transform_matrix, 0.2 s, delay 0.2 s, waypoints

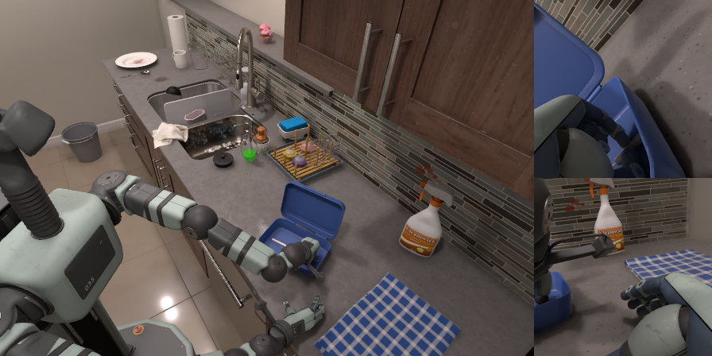R 650 98 39, -12 85 -52, 96 22 15, 79, tips 12 -6 105, 18 85 105, 3 85 105, -10 86 102. L 662 273 3, 6 18 -98, -30 -94 -19, 0, tips 14 -30 90, 16 -44 92, 6 -38 53, -9 -37 46. Camera 656 -388 899, -16 74 -65, 98 22 1
right matrix: -0.239 0.964 -0.117 0.650 0.483 0.222 0.847 0.098 0.842 0.146 -0.519 0.039; gripper: 0.079; thumb: 0.012 -0.006 0.105; index: 0.018 0.085 0.105; middle: 0.003 0.085 0.105; ring: -0.010 0.086 0.102
left matrix: 0.953 -0.296 0.058 0.662 -0.302 -0.936 0.179 0.273 0.001 -0.188 -0.982 0.003; gripper: 0.000; thumb: 0.014 -0.030 0.090; index: 0.016 -0.044 0.092; middle: 0.006 -0.038 0.053; ring: -0.009 -0.037 0.046

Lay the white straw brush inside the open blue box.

right matrix: -0.239 0.964 -0.117 0.650 0.484 0.223 0.846 0.098 0.842 0.146 -0.520 0.039; thumb: 0.013 -0.006 0.105
left matrix: 0.953 -0.299 0.046 0.660 -0.303 -0.936 0.182 0.274 -0.011 -0.188 -0.982 0.002; gripper: 0.001; thumb: 0.015 -0.035 0.088; index: 0.017 -0.038 0.088; ring: -0.009 -0.036 0.047
